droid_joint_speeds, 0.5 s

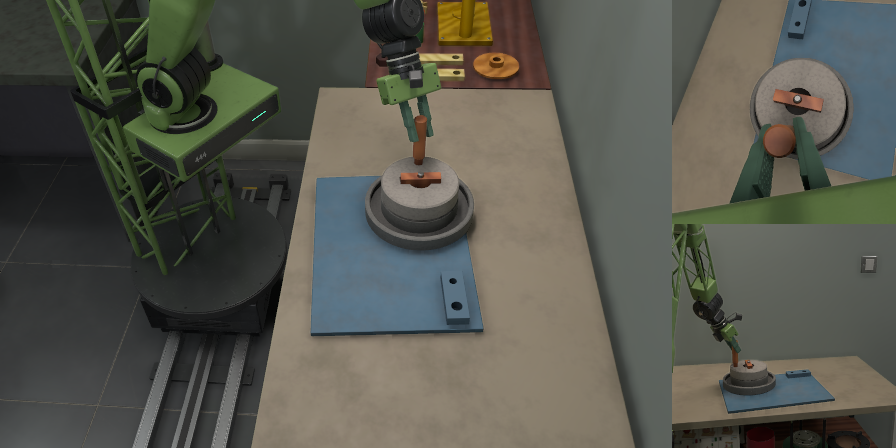R joints -16 21 130 104 -21 112, 708 99 165, 47 -22 -86, -43 -90 0, 23. Torso joints 541. Base. Camera 1260 -788 995, -47 52 -71, 78 63 -5

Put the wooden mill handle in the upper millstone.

[0.00, 0.07, 0.04, -0.30, 0.02, 0.32, 0.91, -0.001, 0.000, 0.000, 0.000]
